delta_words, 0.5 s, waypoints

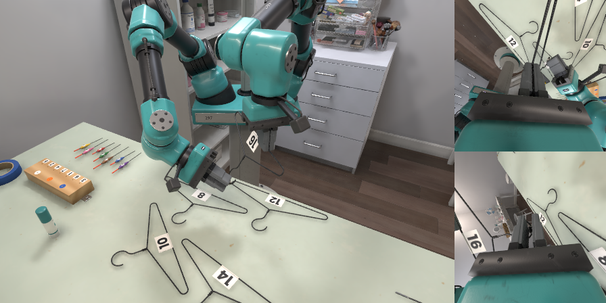R -19 479 539, 83 47 -30, -52 85 -9, 10. L 77 353 525, 0 100 -1, -96 0 -28, 2. Camera 1409, -1 58 81, 100 2 0

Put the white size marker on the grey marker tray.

R right 2 up 1 near 3 tipnear 8 ccw 5 tipright 2 close 3 L right 0 close 2
